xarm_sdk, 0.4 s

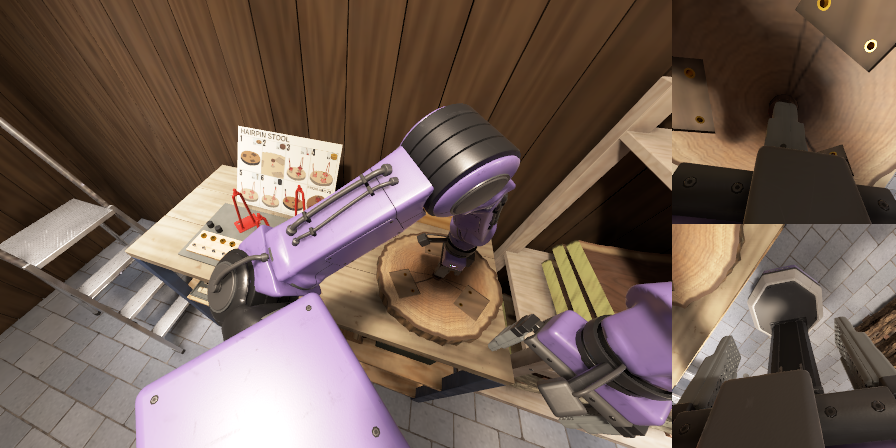R 356 -44 277, 0 0 -100, 0 -100 0, 94. L 528 181 71, 0 0 -100, -82 -57 0, 0. Base. Head 58 49. Camera 92 66 664, 35 56 -75, 85 -53 0
right.set_servo_cartesian([356.4, -44.2, 277.3, -180.0, 0.0, -0.1])
right.set_gripper_position(850)
left.set_servo_cartesian([527.8, 181.0, 71.1, 179.9, -0.1, -55.5])
left.set_gripper_position(0)
base.move(0.0, 0.0, 0.0)
head.move(58.1, 48.9)

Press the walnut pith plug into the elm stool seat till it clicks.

right.set_servo_cartesian([356.3, -43.8, 277.3, -180.0, 0.0, -0.1])
left.set_servo_cartesian([527.9, 181.2, 66.1, 179.9, -0.2, -55.5])
base.move(-0.2, 0.0, 0.0)
